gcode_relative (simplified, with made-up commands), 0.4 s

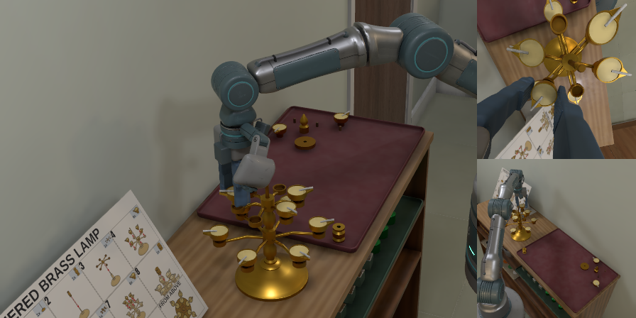R 686 274 1075, 1 1 -100, -57 82 0, 40. Base. Camera 515 1593 1961, 11 -85 -51, -99 -9 -6

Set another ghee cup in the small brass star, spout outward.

G91 G1 X0.0 Y-0.6 Z-13.5 A0.2 B-0.4 C0.0 S29.9
